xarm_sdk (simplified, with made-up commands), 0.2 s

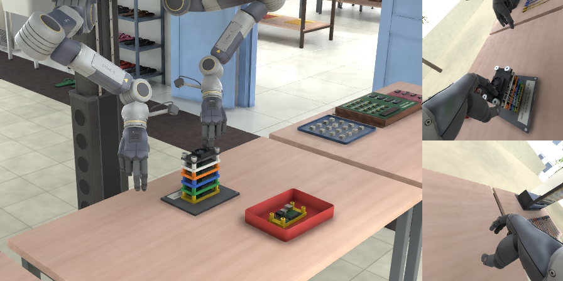R 437 -279 968, 0 0 -100, 73 -68 0, 57, tips 15 11 124, 24 83 125, 7 83 125, -10 40 66, -22 39 59. L 368 46 963, 0 -1 -100, -73 68 -1, 22, tips 15 -28 125, 24 -65 125, 6 -65 125, -10 -41 66, -22 -39 59. Base. Camera 1613 -1261 1686, -64 68 -37, 72 69 1
right.set_servo_cartesian([436.7, -279.1, 968.3, -179.9, 0.0, 46.9])
right.set_gripper_position(508)
right.move_thumb(15.1, 10.6, 124.2)
right.move_index(23.7, 82.8, 125.1)
right.move_middle(6.5, 83.2, 124.9)
right.move_ring(-10.0, 40.3, 66.2)
right.move_little(-21.6, 38.6, 58.9)
left.set_servo_cartesian([367.8, 46.2, 963.0, -179.6, -0.3, -132.7])
left.set_gripper_position(191)
left.move_thumb(15.2, -28.5, 124.5)
left.move_index(23.7, -64.9, 125.1)
left.move_middle(6.3, -65.2, 125.4)
left.move_ring(-9.8, -40.6, 65.8)
left.move_little(-21.6, -39.0, 59.4)
base.move(0.0, 0.0, 0.0)

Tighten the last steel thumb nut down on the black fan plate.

right.set_servo_cartesian([437.1, -279.0, 967.9, -179.8, -0.1, 46.9])
right.set_gripper_position(509)
right.move_thumb(14.5, 10.3, 124.2)
right.move_index(23.8, 83.1, 125.1)
right.move_ring(-10.0, 40.3, 66.3)
right.move_little(-21.4, 38.6, 59.0)
left.set_servo_cartesian([367.9, 46.7, 962.5, -179.7, -0.3, -105.2])
left.set_gripper_position(187)
left.move_thumb(14.8, -28.3, 124.5)
left.move_index(23.7, -65.2, 125.1)
left.move_middle(6.3, -64.5, 125.5)
left.move_ring(-9.8, -40.3, 65.4)
left.move_little(-21.4, -38.9, 59.4)
base.move(0.1, 0.0, 0.0)
